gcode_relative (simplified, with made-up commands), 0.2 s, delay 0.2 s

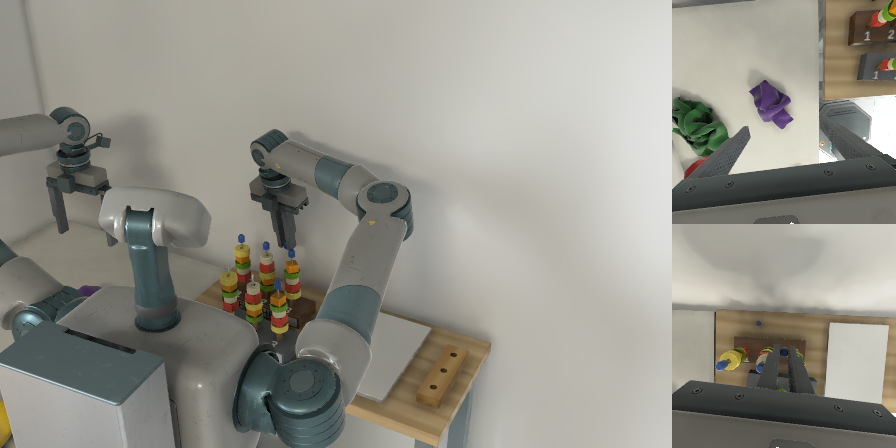R 667 103 182, 18 -3 -98, -17 -99 -1, 15. L 446 495 229, 0 0 -100, 0 -100 0, 128. Base. Camera -693 -616 1090, 80 35 -49, 40 -91 1

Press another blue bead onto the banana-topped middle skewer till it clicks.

T1 G91 G1 X-45.8 Y2.5 Z2.7 A0.0 B0.0 C0.0 S0.0
